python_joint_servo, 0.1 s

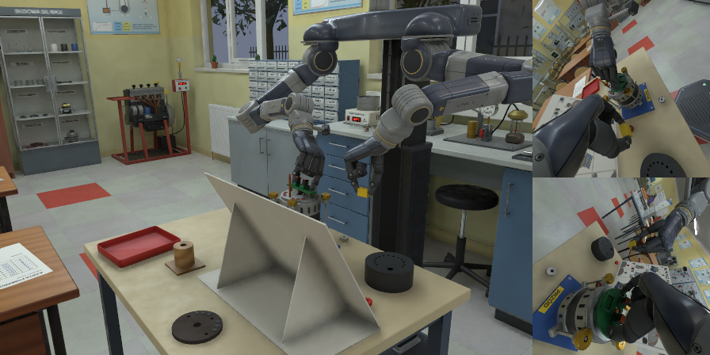R joints 28 52 -94 111 34 -59 -9, 390 70 1008, 41 0 -91, 8 100 3, 44, tips 15 7 124, 15 87 126, 7 44 74, -10 40 66, -21 40 59. L joints 86 81 -101 108 110 -61 -62, 363 259 1032, 0 0 -100, -26 97 0, 11, tips 15 -28 124, 15 -63 125, 7 -45 62, -10 -42 56, -22 -42 51. Torso joints 700. Base. Camera 1138 953 1360, -55 -79 -28, -81 58 -3
right.servo_j([0.486, 0.899, -1.635, 1.940, 0.588, -1.030, -0.150])
right.gripper.move(0.044)
right.move_thumb(0.015, 0.007, 0.124)
right.move_index(0.015, 0.087, 0.126)
right.move_middle(0.007, 0.044, 0.074)
right.move_ring(-0.010, 0.040, 0.066)
right.move_little(-0.021, 0.040, 0.059)
left.servo_j([1.505, 1.409, -1.766, 1.885, 1.918, -1.073, -1.082])
left.gripper.move(0.011)
left.move_thumb(0.015, -0.028, 0.124)
left.move_index(0.015, -0.063, 0.125)
left.move_middle(0.007, -0.045, 0.062)
left.move_ring(-0.010, -0.042, 0.056)
left.move_little(-0.022, -0.042, 0.051)
torso.move(0.700)
base.move(0.000, 0.000, 0.000)

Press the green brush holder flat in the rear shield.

right.servo_j([0.487, 0.897, -1.637, 1.936, 0.586, -1.025, -0.152])
right.gripper.move(0.043)
right.move_thumb(0.015, 0.009, 0.124)
right.move_index(0.015, 0.086, 0.126)
right.move_little(-0.021, 0.040, 0.058)
left.gripper.move(0.000)
left.move_thumb(0.016, -0.043, 0.120)
left.move_index(0.017, -0.047, 0.120)
left.move_ring(-0.010, -0.042, 0.057)
left.move_little(-0.021, -0.042, 0.051)
